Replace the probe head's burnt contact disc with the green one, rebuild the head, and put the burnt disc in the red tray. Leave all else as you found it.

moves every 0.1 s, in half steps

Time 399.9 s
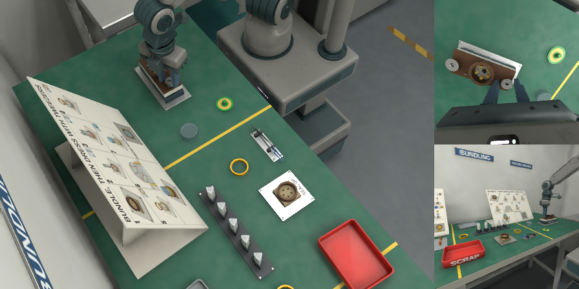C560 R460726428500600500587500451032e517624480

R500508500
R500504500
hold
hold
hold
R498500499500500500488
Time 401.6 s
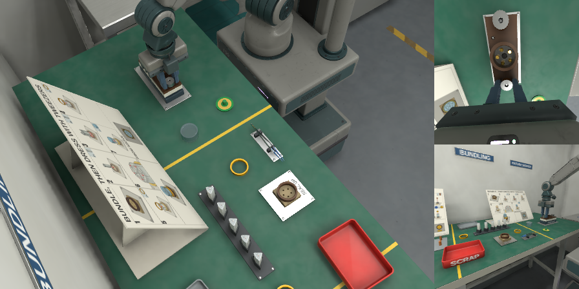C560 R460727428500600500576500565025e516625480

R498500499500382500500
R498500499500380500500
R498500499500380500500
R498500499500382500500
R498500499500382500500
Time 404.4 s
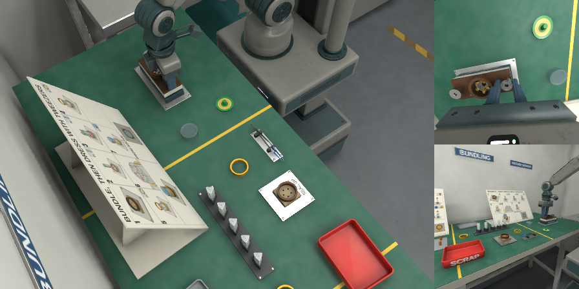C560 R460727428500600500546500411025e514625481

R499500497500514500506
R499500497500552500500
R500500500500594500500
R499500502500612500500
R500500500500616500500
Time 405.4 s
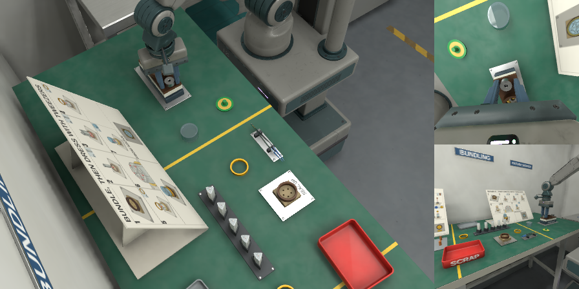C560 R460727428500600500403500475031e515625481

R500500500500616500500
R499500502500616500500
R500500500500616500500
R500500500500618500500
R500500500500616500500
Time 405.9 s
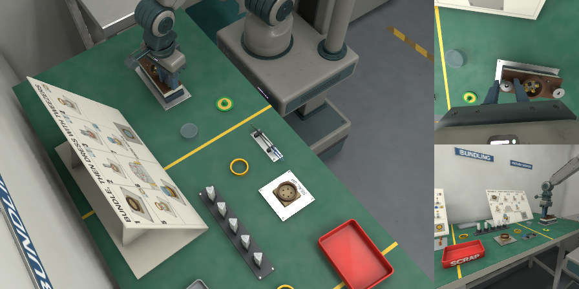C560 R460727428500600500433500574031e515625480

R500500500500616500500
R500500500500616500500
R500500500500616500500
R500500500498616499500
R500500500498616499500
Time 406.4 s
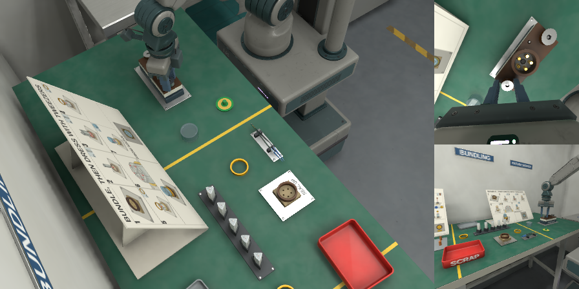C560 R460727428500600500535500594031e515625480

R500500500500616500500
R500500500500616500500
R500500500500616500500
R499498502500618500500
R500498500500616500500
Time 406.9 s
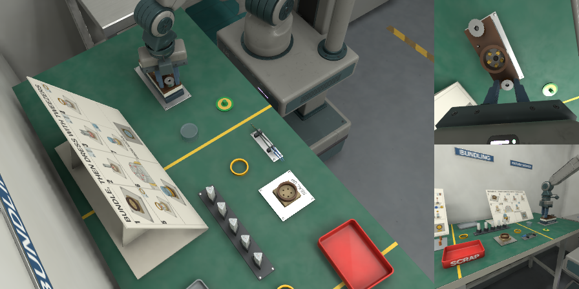C560 R460727428500600500599500512031e516625480

R500500500500616500500
R500500500500610500500
R500500500500572500500
R500500500500530500489
R500500500500504500500
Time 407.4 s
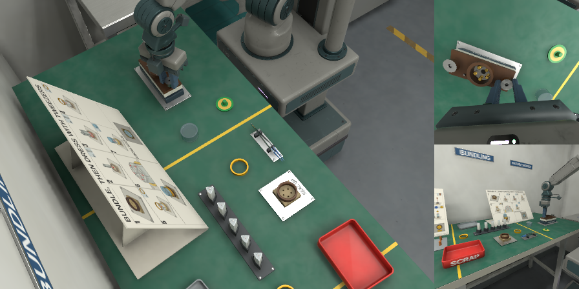C560 R460727428500600500586500449025e516625479

R500500500499486502500
R500500500499446502500
R500500500500404500494
R499500502502386501500
R499500502502382501500
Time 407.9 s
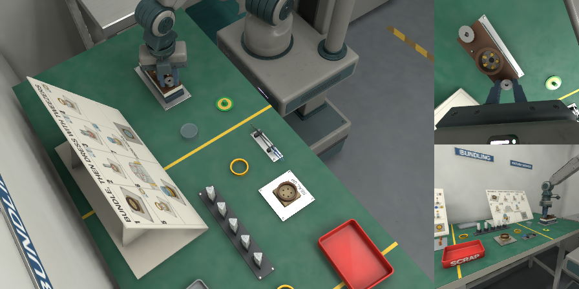C560 R460727428500600500598500518025e516625480

R497500501500382500500
R497500501500382500500
R497500501500382500500
R496500501500382500500
R496500499500382500500
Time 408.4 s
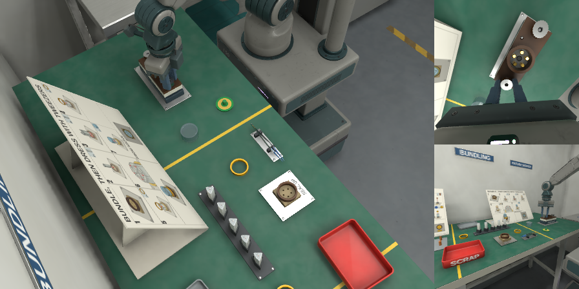C560 R461726428501600500528500596025e516625480

R496500499499382502500
R496500499499382502500
R496500499499382502500
R496500499499382502500
R497500497499382502500
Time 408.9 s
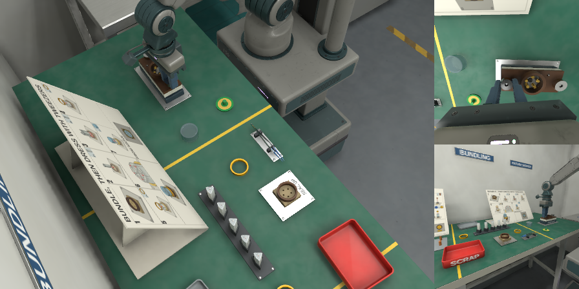C560 R460726428500600500427500568025e515625481

R497500497500382500500
R497500497500382500500
R497500497499382502500
R497500495497382501500
R497500495498380499500
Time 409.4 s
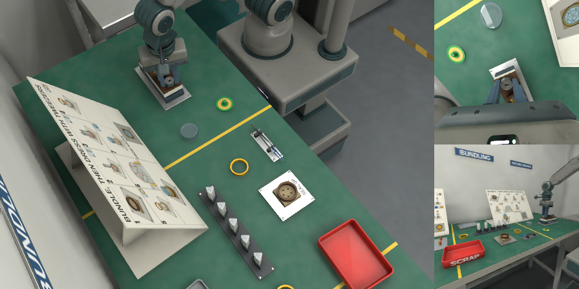C560 R460726429500600500406500465025e515625481

R499500496500380500500
R499500496499382502500
R499500496498382499500
R501500496498382499500
R501500498498382499500
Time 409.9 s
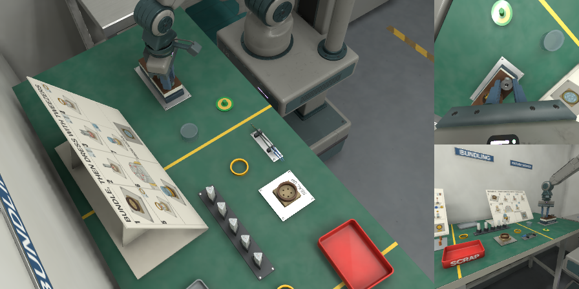C560 R460726428500600500490500401025e514625481

R501500498500382500500
R501500498500390500500
R501500498498430499500
hold
R500500500500496500500
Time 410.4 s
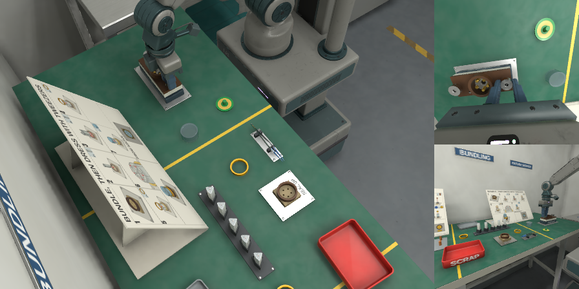C560 R460726428500600500552500414025e514625482

hold
hold
R500500500500504500510
R500500500500516500506
R500500500500556500500
R500500500500594500500
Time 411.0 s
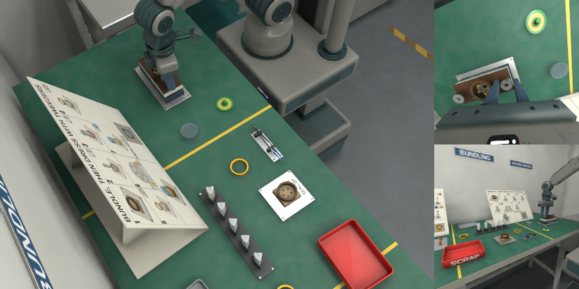C560 R460726428500600500525500403031e514625482

R500500500500612500500
R500500500500618500500
R500500500500618500500
R500500500500616500500
R500500500500618500500
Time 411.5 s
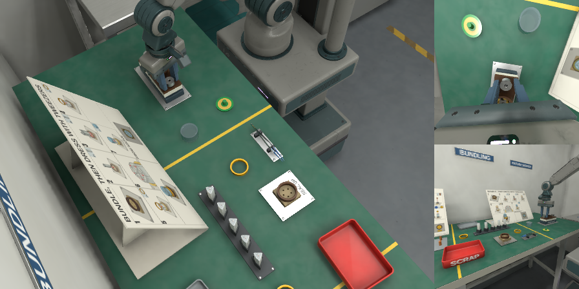C560 R460726428500600500426500433031e514625481

R500500500500618500500
R500500500500616500500
R500500500500618500500
R500500500500618500500
R500500500500618500500
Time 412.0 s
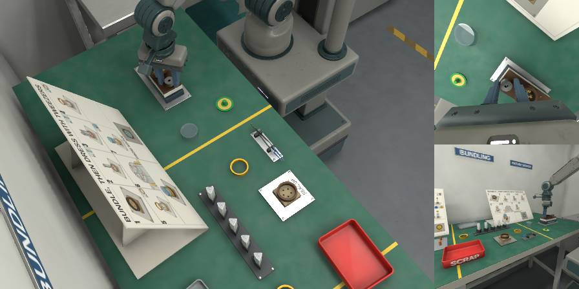C560 R460726428500600500407500536031e515625481

R500500500500616500500
R500500500500616500500
R500500500500618500500
R500500500498618499500
R499500502498618499500
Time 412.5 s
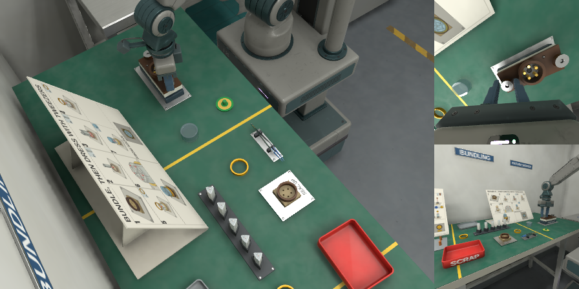C560 R460726428500600500490500600031e515625480

R502500501500616500500
R500500500500616500500
R500500500500618500500
R500498500500618500500
R500498500500618500500
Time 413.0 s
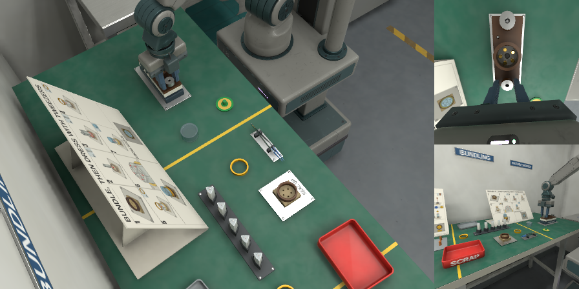C560 R460726428500600500584500554031e516625480

R500500500500618500500
R500500500500618500500
R500500500500616500500
R500500500499610502500
R500500500499572502500
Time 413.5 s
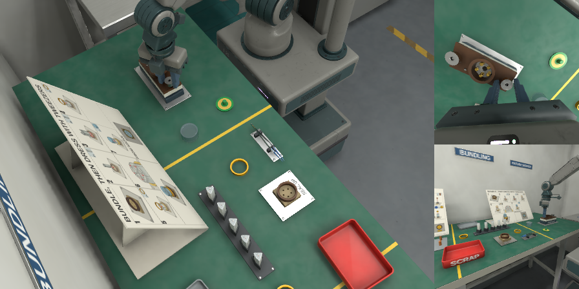C560 R460726428500600500589500455031e516625480

R500500500500530500489
R499500502500504500500
R500500500500486500500
R500500500500446500500
R500500500500406500500
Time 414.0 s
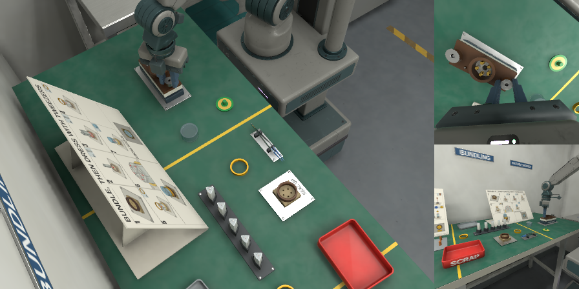C560 R460726428500600500597500474025e516625480

R499500502500386500494
R499500502500382500500
R497500501500382500500
R497500501500382500500
R497500501500382500500
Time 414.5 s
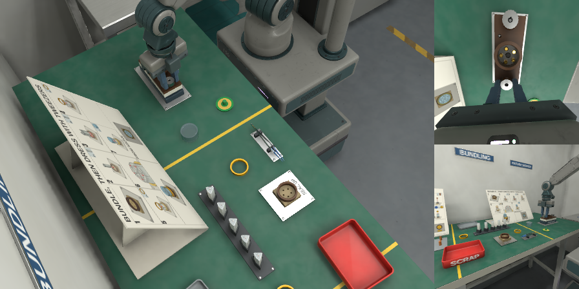C560 R460726428500600500566500575025e516625480

R497500501500380500500
R496500499500382500500
R496500499500382500500
R496500499500382500500
R496500499499382502500
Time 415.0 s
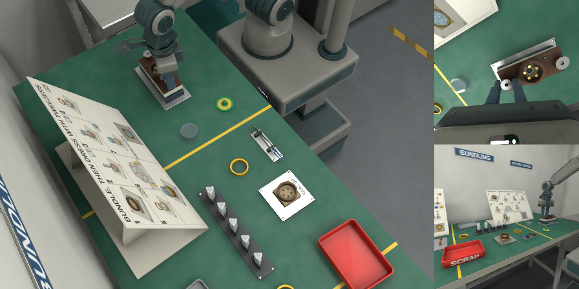C560 R461726428501600500463500593025e515625481

R496500499499382502500
R497500497499382502500
R497500497499382502500
R497500497499382502500
R497500497499382502500
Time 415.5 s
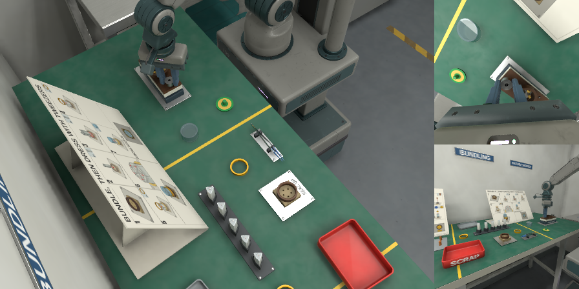C560 R460726429500600500400500508025e515625481

R497500495499382502500
R497500495499382502500
R499500496498380499500
R499500496498380499500
R499500496497382501500
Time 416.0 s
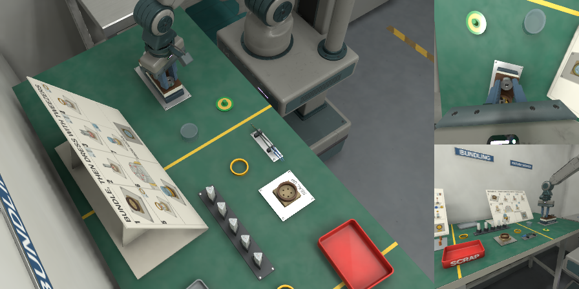C560 R460726428500600500448500414025e514625481

R501500498499382502500
R501500498500382500500
R501500498498382499500
R501500498498390499500
R501500498500430500500
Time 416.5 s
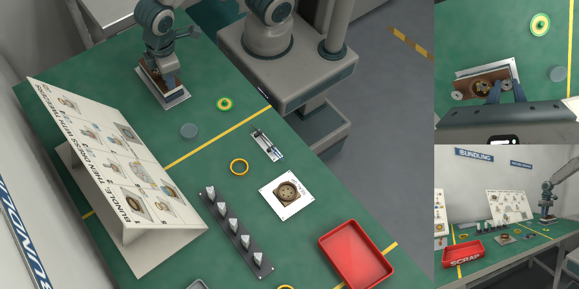C560 R460726428500600500547500412025e514625482

hold
R500500500500496500500
hold
R500500500500500500510
R500500500500504500506
R500500500500516500500
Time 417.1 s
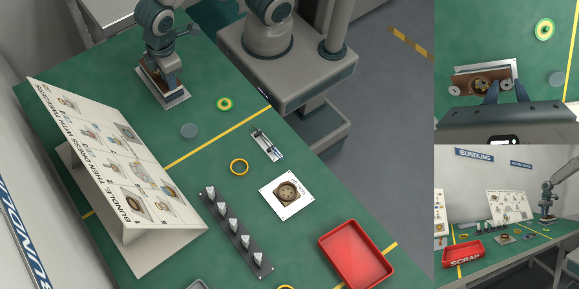C560 R460726428500600500551500414031e514625482

R500500500500554500500
R500500500500594500500
R500500500500614500500
R500500500500618500500
R500500500500618500500
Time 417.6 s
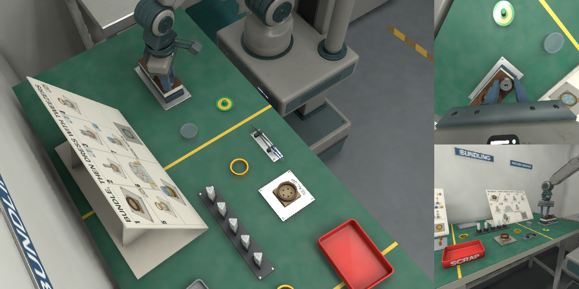C560 R460726428500600500472500404031e514625481

R500500500500618500500
R500500500500616500500
R500500500500616500500
R500500500500618500500
R500500500500618500500
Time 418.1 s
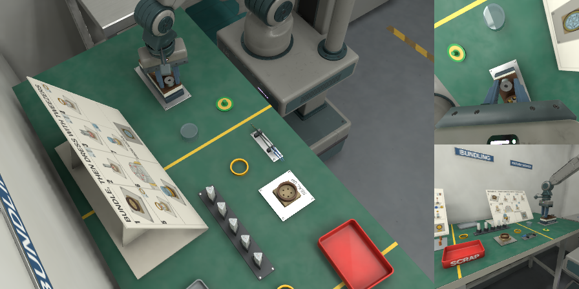C560 R460726428500600500402500482031e515625481

R499500502500616500500
R500500500500616500500
R500500500500618500500
R500500500500618500500
R500500500500618500500
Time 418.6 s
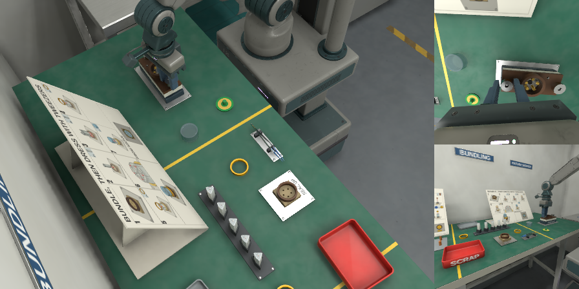C560 R460726428500600500439500579031e515625481

R500498500500618500500
R500500500498616499500
R500500500498616499500
R500500500500618500500
R500500500500618500500
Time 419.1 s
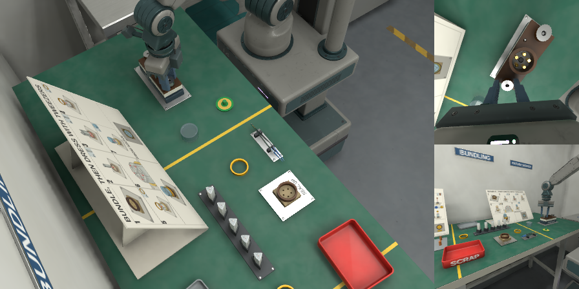C560 R460726428500600500543500590031e515625480

R500500500500616500500
R500500500500618500500
R500500500500618500500
R500500500500616500500
R499500502500616500500
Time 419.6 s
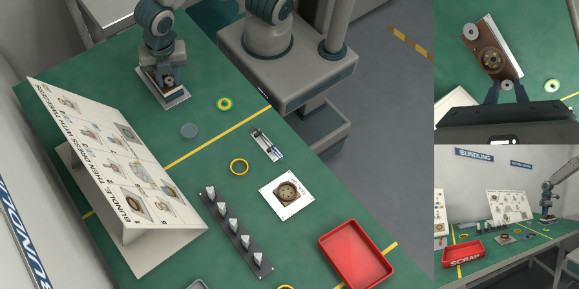C560 R460726428500600500600500502031e516625480

R500500500500610500500
R500498500500574500500
R500498500500532500489
R500500500499504502500
R500500500499486502500
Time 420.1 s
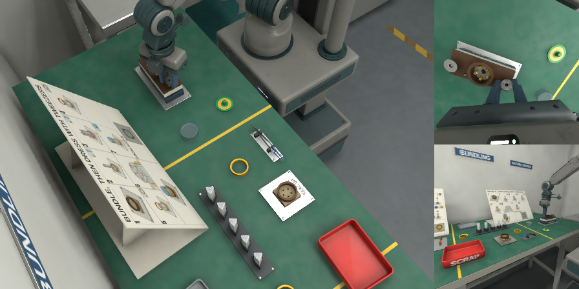C560 R460726428500600500586500449025e516625480

R500500500500444500500
R500500500500404500500
R499500502500386500494
R499500502500382500500
R497500501500382500500
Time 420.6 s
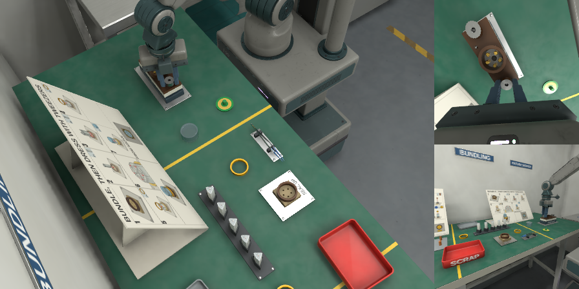C560 R460726428500600500596500529025e516625480

R497500501502382501500
R497500501500382500500
R496500501500382500500
R496500499499382502500
R496500499499382502500
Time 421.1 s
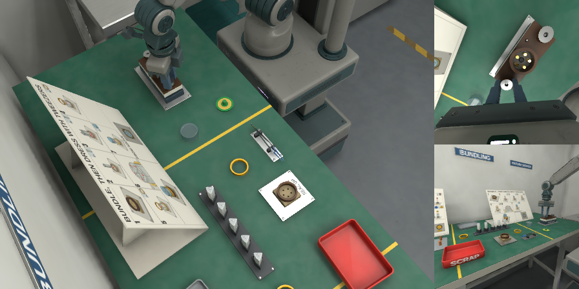C560 R461726428500600500517500599025e516625481

R496500499499382502500
R496500499499382502500
R496500499500382500500
R497500497500382500500
R497500497499382502500
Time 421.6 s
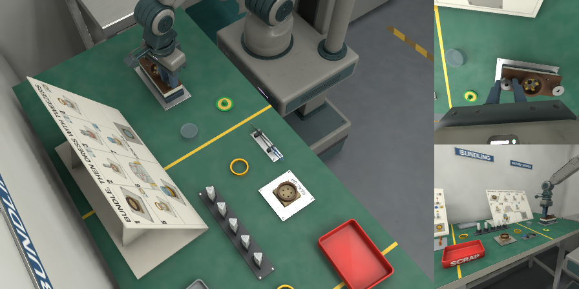C560 R460726429501600501419500559025e515625481

R497500497497382501500
R497500497498382499500
R497500495499382502500
R497500495499382502500
R499500496500382500500
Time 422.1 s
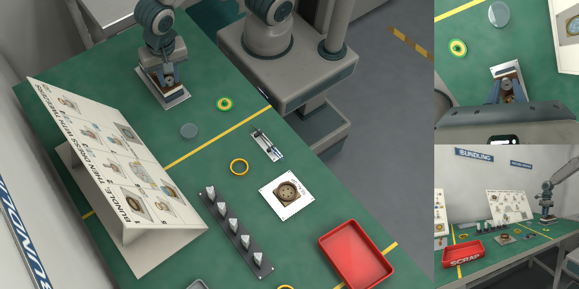C560 R460726429500600501411500454025e515625481

R499500496498382499500
R499500496498380499500
R501500498500380500500
R501500498500382500500
R501500498500382500500
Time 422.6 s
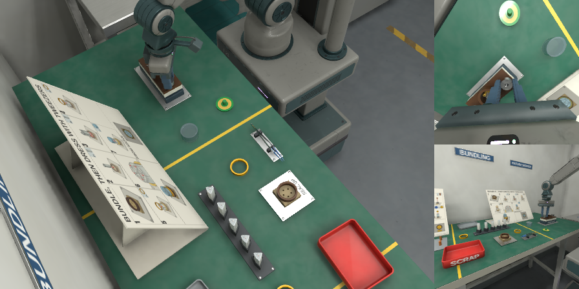C560 R460726428500600500501500400025e514625482

R501500498500390500500
R501500498500432500500
R501500498500476500500
hold
hold
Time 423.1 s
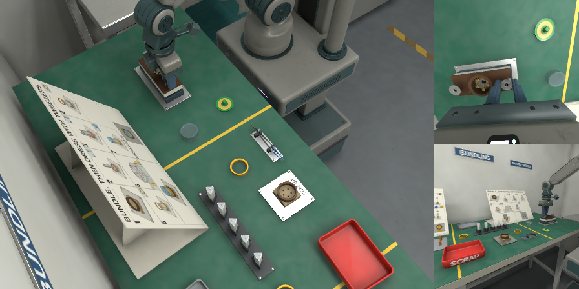C560 R460726428500600500552500414025e514625482

R500500500500504500510
R500500500500514500506
R500500500500550500500
R500500500500586500500
R500500500500602500500
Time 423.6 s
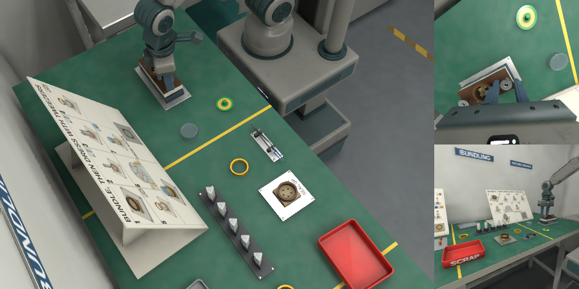C560 R460726428500600500509500400031e514625482

R500500500500604500500
R500500500500604500500
R500500500500604500500
R500500500500606500500
R500500500500606500500
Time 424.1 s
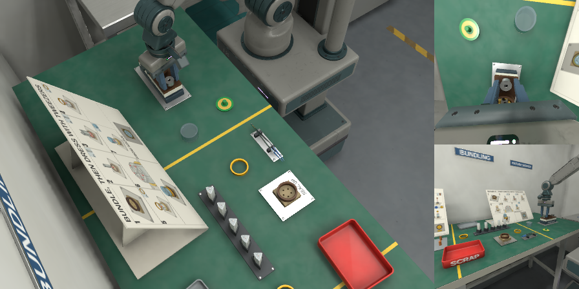C560 R460726428500600500422500437031e515625481

R499500502500604500500
R500500500500604500500
R500500500500604500500
R500500500500606500500
R500500500500606500500
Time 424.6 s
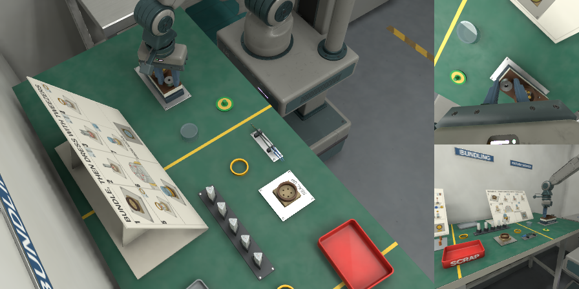C560 R460726428500600500405500530031e515625481

R500500500500604500500
R500500500500604500500
R500500500500598500500
R499500502500566500500
R500500500500528500489
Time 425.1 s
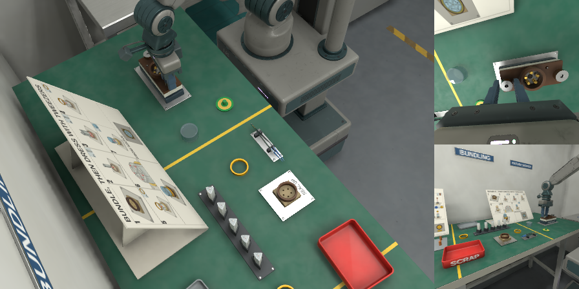C560 R460726428500600500454500589031e515625481

R500500500500504500500
R500500500500488500500
R500500500500450500500
R500498500500412500494
R500498500500396500500
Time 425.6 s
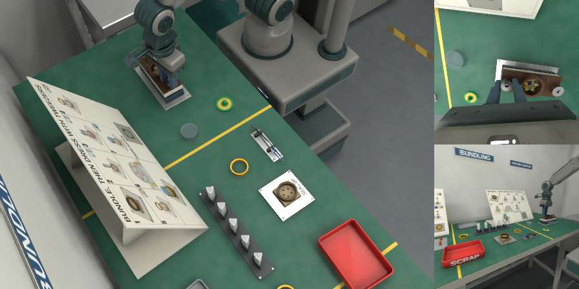C560 R460726428500600500420500560025e515625481

R500498500500394500500
R500498500500394500500
R500498500500394500500
R500498500500394500500
R497496501500394500500
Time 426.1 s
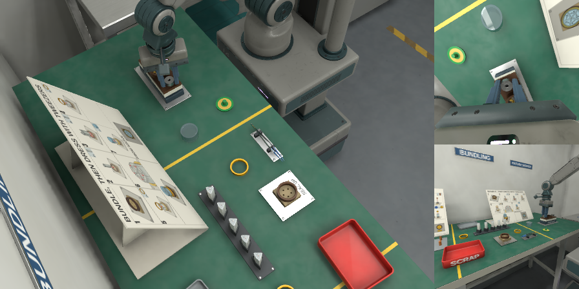C560 R460726428500600500406500466025e515625481

R497496501500394500500
R497496501500394500500
R498496499500394500500
R496496499500394500500
R498496499499394502500
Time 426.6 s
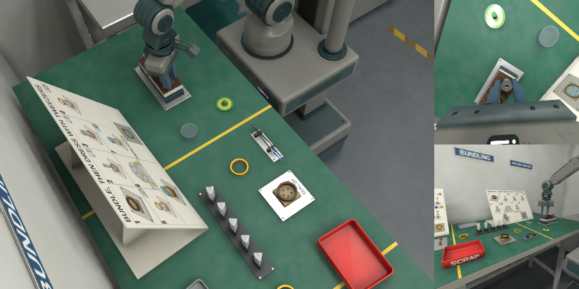C560 R460726428501600500477501403025e515625482

R496498499499394502500
R496498499499394502500
R496498499499402502500
R496498499497438501500
hold
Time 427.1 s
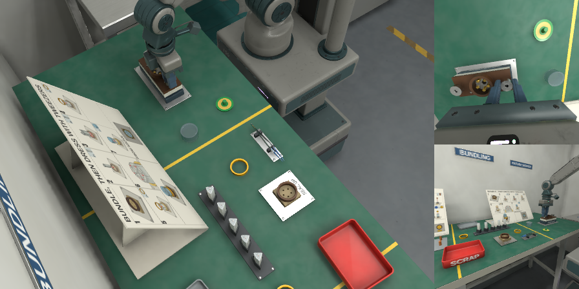C560 R460725428500600500552500414025e515624482

hold
hold
R497488497499526502500
R497478497500556500500
R498478487500582500500
